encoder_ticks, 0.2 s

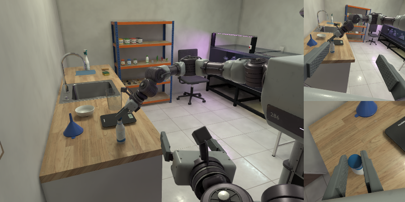R joints 74 73 -78 94 -48 -33 -61, 619 -534 159, 67 -28 -69, -38 -92 0, 27. L joints 83 43 -82 86 -20 59 -114, 537 27 355, -23 -97 -7, -96 24 -11, 104. Torso joints 829. Camera 753 389 630, -31 -87 -39, -94 34 -1
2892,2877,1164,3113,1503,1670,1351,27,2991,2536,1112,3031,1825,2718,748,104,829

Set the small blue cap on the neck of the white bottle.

2881,2876,1151,3109,1529,1669,1344,18,2992,2536,1112,3031,1825,2718,749,104,829
